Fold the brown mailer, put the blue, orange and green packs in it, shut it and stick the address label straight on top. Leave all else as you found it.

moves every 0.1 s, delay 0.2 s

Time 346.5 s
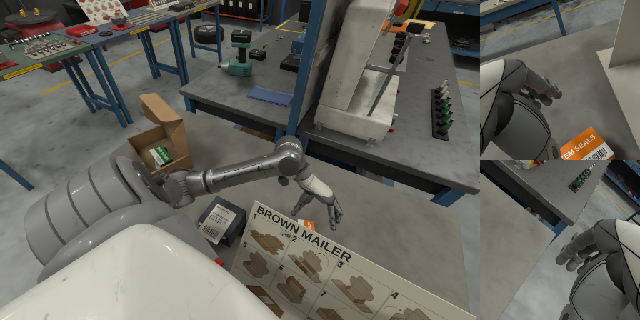C547 R645602255500600500542500591079t511503634i525598635m506599635r489600631e627527146 L555655328496595470405506532102t509508634i525390636m506390636r489390631e451630337 E548547

hold
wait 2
L497499500
hold
hold
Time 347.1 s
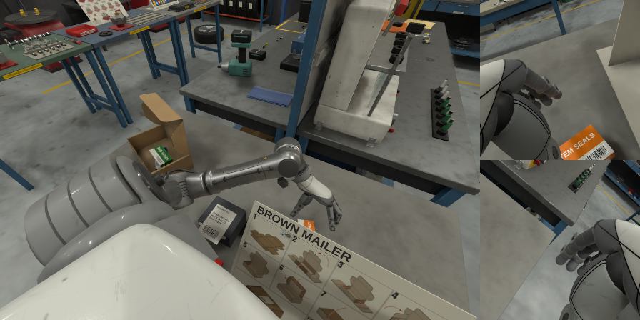C547 R645602255500600500542500591079t511503634i525598635m506599635r489600631e627527146 L555655328497596471405506531102t509508634i525390636m506390636r489390631e450630336 E548547

L499499500
hold
L499502500t500499500i500499500m500501500r500501500
L499515500t501495500i500503500m500505500r500505500
L499529500t501492500i500506500m500508500r500508500e500509488
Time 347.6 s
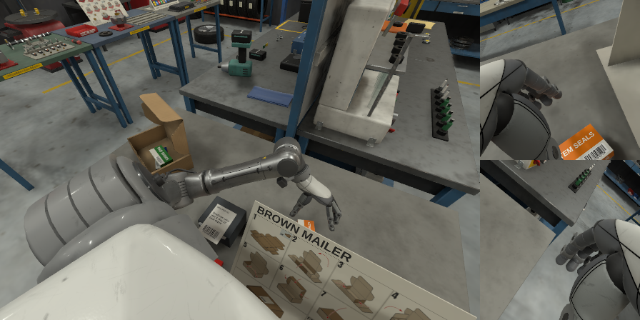C547 R645602255500600500542500591079t511503634i525598635m506599635r489600631e627527146 L554655328497596471405506531101t509508634i525390636m506390636r489390631e450630336 E548547

L499533500t502490500i500508500m500510500r500510500
L499530501t502490500m500511500r500511500
L499526500t502490500i500506499m500511500r500511500
L499523500t502490500i500507499m500511500r500511500
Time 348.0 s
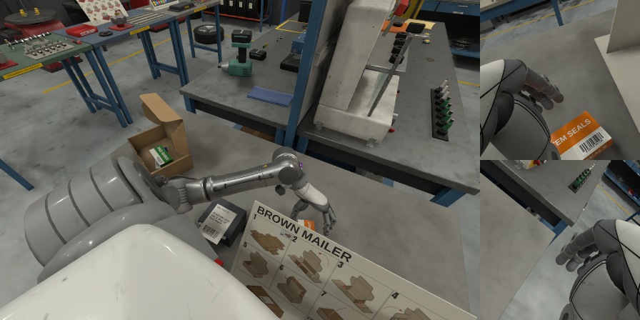C547 R645602255500600500542500591079t511503634i525598635m506599635r489600631e627527146 L554666329496595470405506531083t511498634i525398636m506399636r489399631e450633332 E548547

L499514500t502489500i500509499m500511500r500511500
Lt502490500i500510500m500511500r500511500
Lt502489500i500511500m500505500r500505500
Li500511500m500505500r500505500
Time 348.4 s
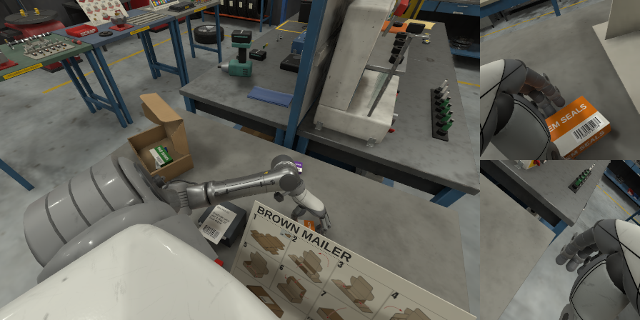C547 R645602255500600500542500591079t511503634i525598635m506599635r489600631e627527147 L554673329496596471405506531062t512489634i525407635m506413636r489413631e450634330 E548547

Lt500495500i500502500m500502499r500502500
Lt501482497i499507499m500506498
Lt502468494i499513498m500508498
Lt503465492i499516497m500509498
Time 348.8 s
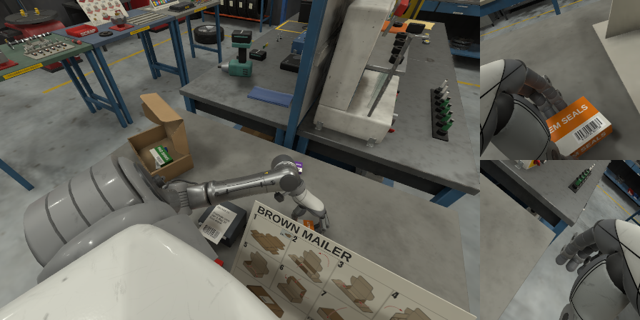C547 R645602255500600500542500591079t511503634i525598635m506599635r489600631e627527147 L554673329496596471405505531055t512487634i525414636m506418635r489418631e450634330 E548547

Lt503465491i499520496m500513497
Lt503466491i498521496m500515496r500504500
Lt503466491
Lt502466492m499514497
